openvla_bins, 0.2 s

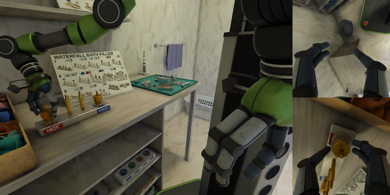R -385 55 539, -2 93 37, -95 -14 28, 54, tips 0 -36 145, 12 35 146, -12 35 146. L 135 109 211, -34 91 24, 89 23 38, 60, tips 0 39 145, 12 -38 146, -12 -38 146. Base. Camera 314, -2 -93 -36

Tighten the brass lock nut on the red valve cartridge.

128 128 128 125 48 98 108 128 128 128 128 128 128 128 128 128 128 128 128 128 128 128 122 128 128 128 128 128 128 128 128 128 128 128 128
